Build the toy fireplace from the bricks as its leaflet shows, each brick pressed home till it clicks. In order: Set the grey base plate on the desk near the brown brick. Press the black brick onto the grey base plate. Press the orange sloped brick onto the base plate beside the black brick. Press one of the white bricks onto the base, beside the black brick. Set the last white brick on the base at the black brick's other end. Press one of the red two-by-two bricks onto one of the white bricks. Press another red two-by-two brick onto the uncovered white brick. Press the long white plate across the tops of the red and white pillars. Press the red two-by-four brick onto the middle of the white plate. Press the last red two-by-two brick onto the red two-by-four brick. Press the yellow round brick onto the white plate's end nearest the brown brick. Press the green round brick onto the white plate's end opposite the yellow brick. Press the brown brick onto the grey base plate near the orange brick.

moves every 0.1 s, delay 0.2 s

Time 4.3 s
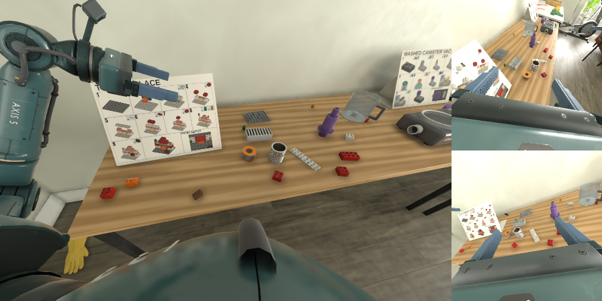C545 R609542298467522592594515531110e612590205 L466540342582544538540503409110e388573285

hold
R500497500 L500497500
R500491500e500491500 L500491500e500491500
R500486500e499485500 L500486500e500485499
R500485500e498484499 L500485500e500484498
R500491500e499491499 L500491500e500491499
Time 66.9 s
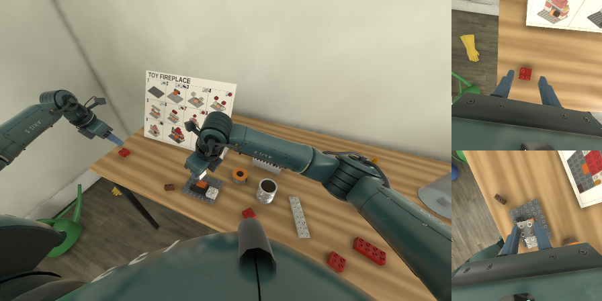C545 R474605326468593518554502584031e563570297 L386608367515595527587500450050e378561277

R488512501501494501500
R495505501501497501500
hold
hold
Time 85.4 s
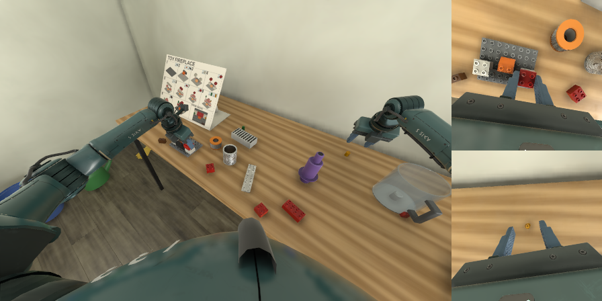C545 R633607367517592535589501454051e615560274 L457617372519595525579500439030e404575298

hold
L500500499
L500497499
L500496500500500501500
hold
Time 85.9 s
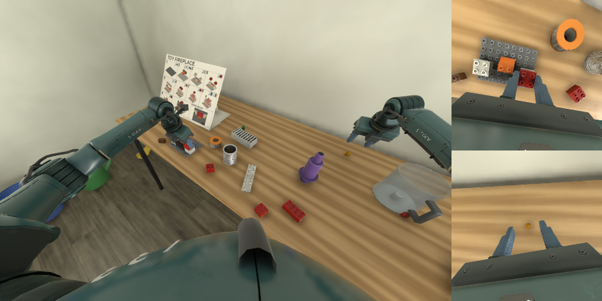C545 R633607367517592535589501454051e615560274 L457617372519595525579500439030e404575298

hold
hold
L501500499
hold
hold
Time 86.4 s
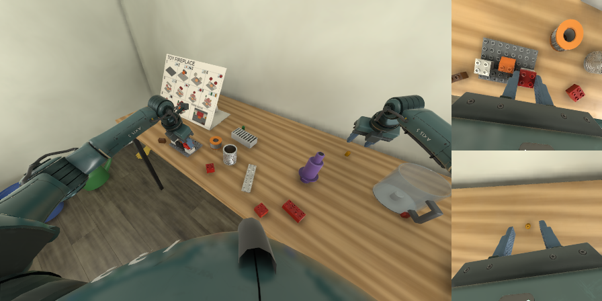C545 R633607367517592535589501454051e615560273 L457616371518595525579501439030e404575298

hold
L501501500
L501502500
L501505499
L500509498
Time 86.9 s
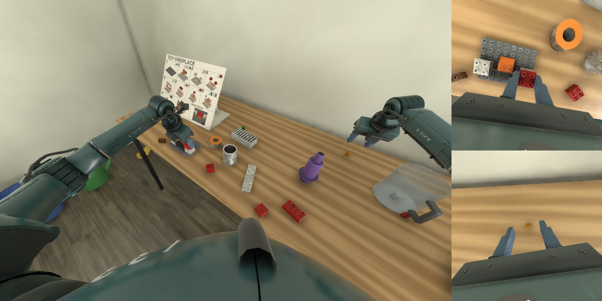C545 R633607367517592535589501454051e615560273 L458616371518595525579501439030e404575298

L500511499
L500514500
L500515500
L500514500
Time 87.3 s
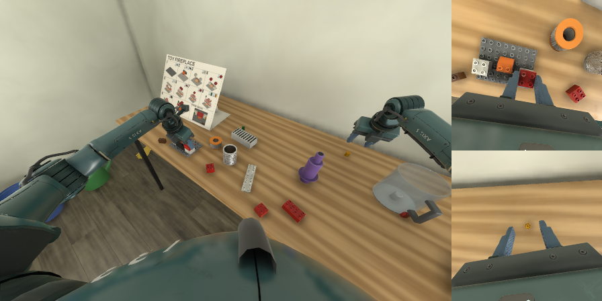C545 R633607368517592535589501454051e615560274 L458617372518595526579501439030e403576298

L500510500
L500506500
hold
L500505500
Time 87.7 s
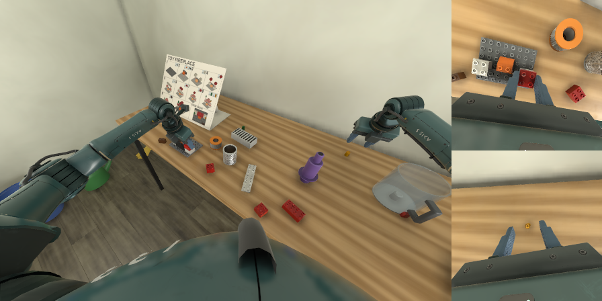C545 R633607368517592535589501454051e615560274 L458617371518595526579501439030e404576298

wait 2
L500501499
L500497499
L500496500
hold
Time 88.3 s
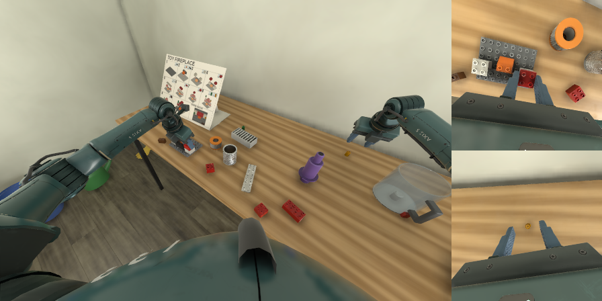C545 R633607367517592535589501454051e615560273 L458617371518595525579501439030e404575298

L500499500
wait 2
L499501500
hold
L499501500
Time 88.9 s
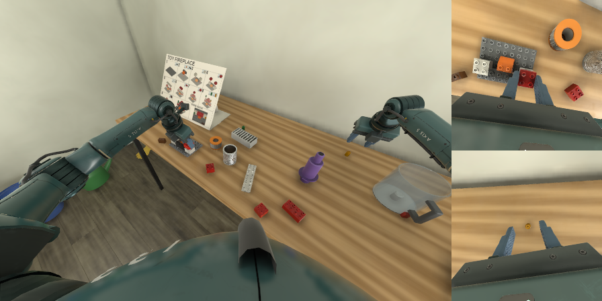C545 R633607367517592535589501454051e615560273 L458615371518595525579501439030e404575298

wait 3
L499501500
L499505500
L500509500
L500511500
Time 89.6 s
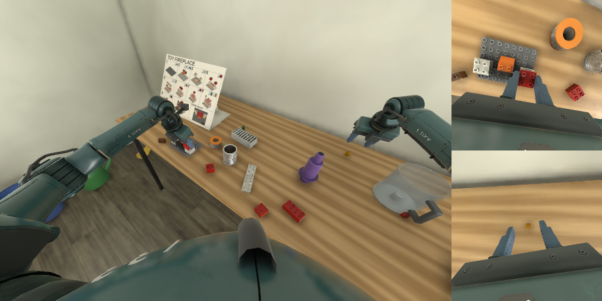C545 R633607367517592535589501454051e615560273 L457616371518595525579501439030e403575298

L500514499
L500515499
hold
L500510499
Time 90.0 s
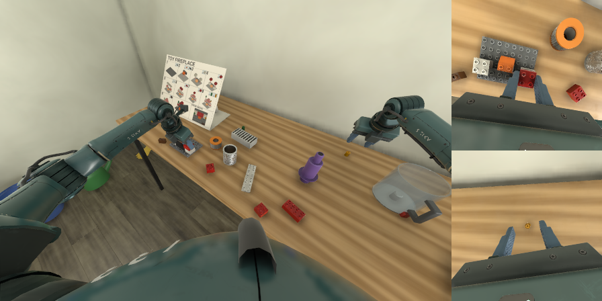C545 R633607368517592535589501454051e615560274 L457617372519595526579501439030e403576298

L500507499
L500506499
hold
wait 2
L500501499
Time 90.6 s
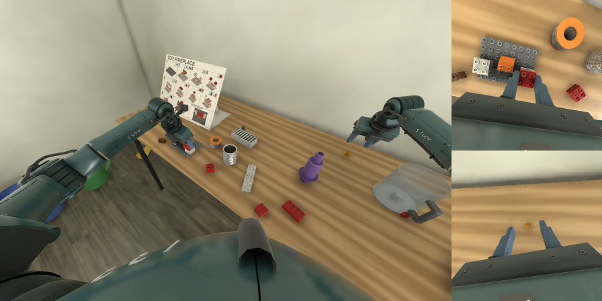C545 R633607367517592535589501454051e615560274 L457617371519595526579501439030e403575298

L500497499
L500496500
hold
hold
hold
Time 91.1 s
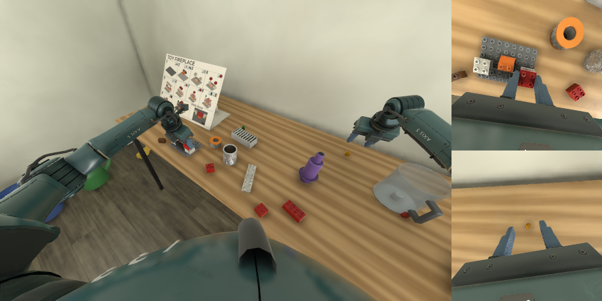C545 R633607367517592535589501454051e615560273 L457616371518595525579501439030e403575298

L501500501
L502500501
L502501501
hold
L500500500
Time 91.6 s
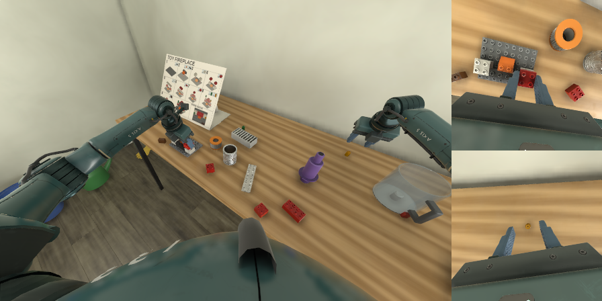C545 R633607367517592535589501454051e615560273 L458616371518595525579501439030e404575298

hold
L500500500
L500504500
L500509500
L500512500
L500513500
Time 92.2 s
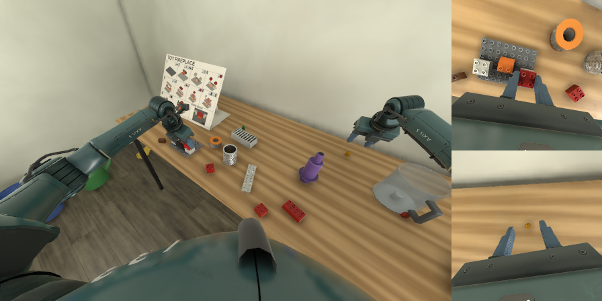C545 R633607367517592535589501454051e615560274 L458617371518595525579501439030e404575298

L500513500
L500510499
L500506499
L500502499
hold
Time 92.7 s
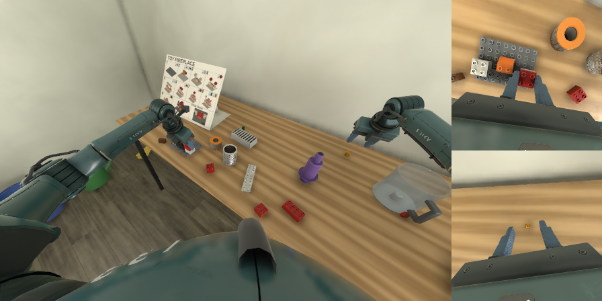C545 R633607368517592535589501454051e615560274 L458618372519595526579501439030e404576298

hold
L500501500499500500520
L500500500
hold
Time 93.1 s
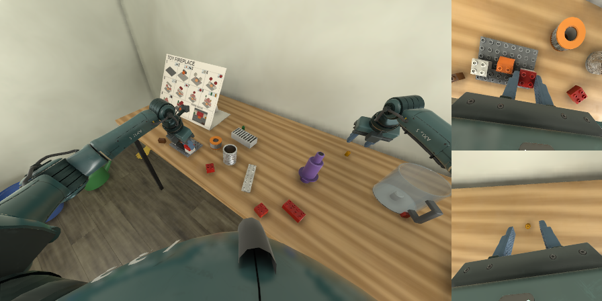C545 R633607367517592535589501454051e615560274 L458618371518595525579501439030e404576298

hold
hold
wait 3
L500489500
L501478499500501500500e501496503
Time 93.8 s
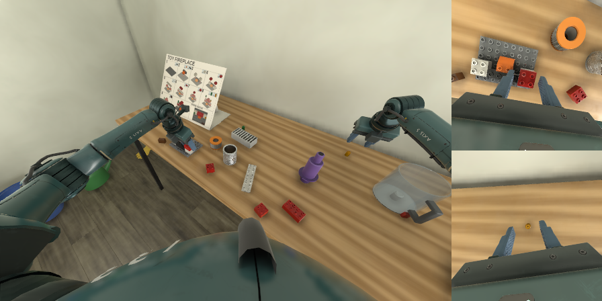C545 R633607367517592535589501454051e615560273 L458618371518595525579500439050e404575298

L506472493501507502500
L513474486501514504500
L519480481501517504500
L523489477501518503500
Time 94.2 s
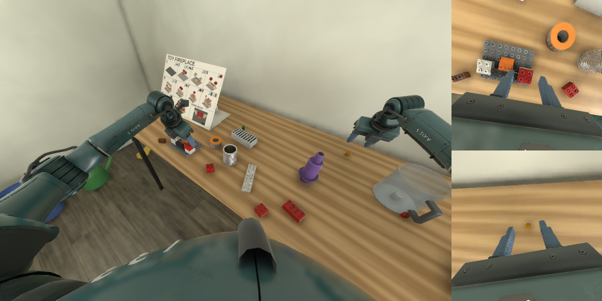C545 R633607367517592535589501454051e615560273 L460609369518595524575502434050e404573300

L524499475500518502500
L524506474500518501500
L524509475499517500500
L523510476499517499500
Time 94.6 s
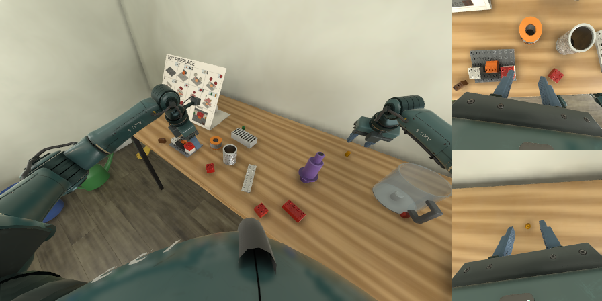C545 R633607367517592535589501454051e615560273 L469605360520596520555506417050e405573300

L521514478498517498500
L519518480497517497500
L515518485497514497500
L510515490498510497500
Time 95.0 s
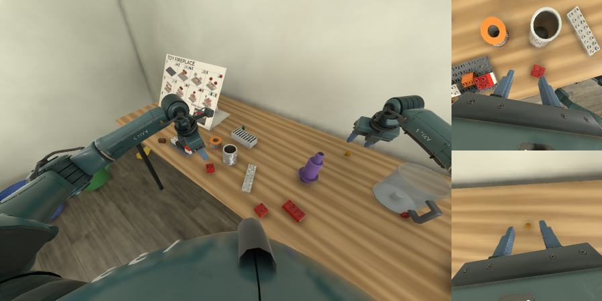C545 R633607367517592535589501454051e615560274 L478611350526596512533503406050e407576299

L505509494499506498500
hold
hold
hold
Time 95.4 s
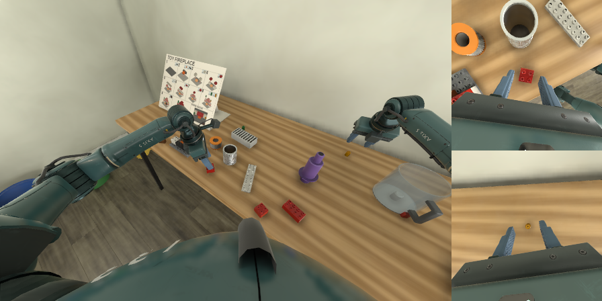C545 R633607367517592535589501454051e615560273 L482616346530595506520500402050e407578299

L500505500
L500511500
L500515500
L500515500
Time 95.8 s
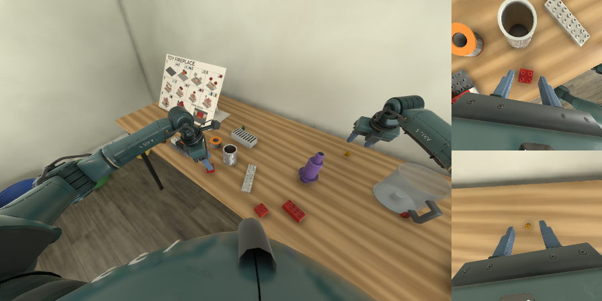C545 R633607367517592535589501454051e615560273 L482618346530595506520500402050e407579298

L500512500
L500509500
L500506500
hold
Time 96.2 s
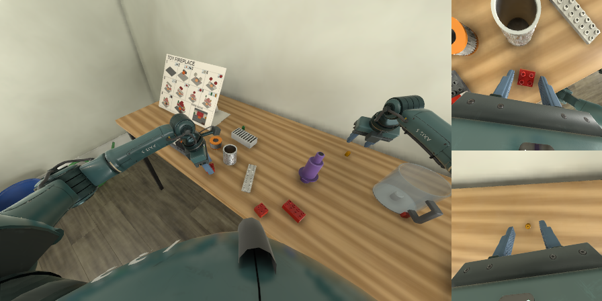C545 R633607367517592535589501454051e615560273 L482623346530595506520500402050e407580297

hold
hold
L500499500500500500460
L500500500500500500460
L500500500500500500460
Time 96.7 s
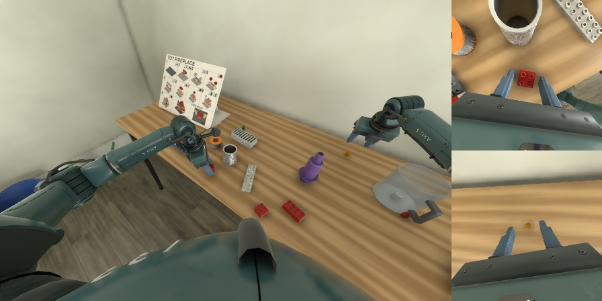C545 R633607367517592535589501454051e615560273 L482624346530595506520500402050e407581297

L500500500500500500462
hold
hold
hold
